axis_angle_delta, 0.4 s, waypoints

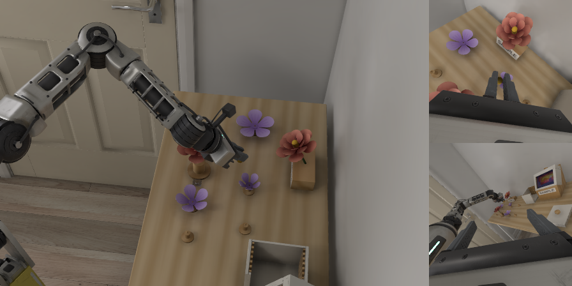R 310 -53 298, 21 98 -7, 88 -22 -43, 110. L 395 613 136, 33 58 -75, 87 -49 0, 13. Base. Camera 834 -147 1221, -36 53 -77, 82 57 1

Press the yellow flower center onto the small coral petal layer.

right position: 0.0 0.0 0.0; rotation: -0.88 0.00 -0.48 0.1
left position: -8.9 -1.5 2.5; rotation: -0.33 0.10 -0.94 2.1; gripper: 0.0
base: 0.0 0.0 0.0
